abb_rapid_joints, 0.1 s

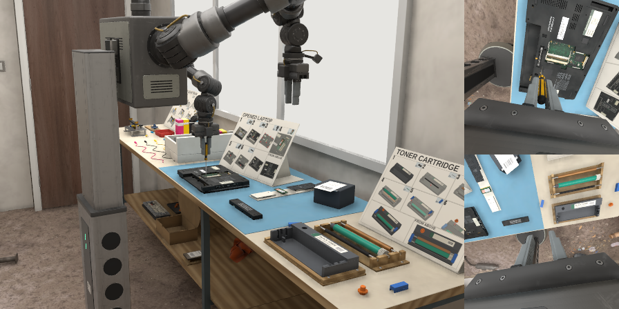R joints 128 40 -124 123 -69 20 -12, 449 -291 1241, 0 0 -100, 0 -100 0, 30. L joints 76 41 -110 113 -67 -21 66, 411 278 954, 1 1 -100, 100 -6 0, 14. Torso joints 931. Base. Camera -498 -1609 1457, 47 85 -24, 88 -48 0
T_ROB_R: MoveAbsJ [128.1,40.1,-123.6,122.9,-68.6,19.8,-11.7], vmax, fine, tool0;
T_ROB_R: g_MoveTo 29.9;
T_ROB_L: MoveAbsJ [76.1,41.1,-110.1,112.5,-66.5,-20.9,65.6], vmax, fine, tool0;
T_ROB_L: g_MoveTo 13.6;
Set_torso [931.1];
Set_base [0.0,0.0,0.0];

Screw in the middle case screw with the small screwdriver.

T_ROB_R: MoveAbsJ [128.1,39.9,-123.6,122.7,-68.6,19.9,-11.7], vmax, fine, tool0;
T_ROB_L: MoveAbsJ [76.7,41.3,-111.8,112.3,-64.5,-20.4,33.7], vmax, fine, tool0;
T_ROB_L: g_MoveTo 0.0;
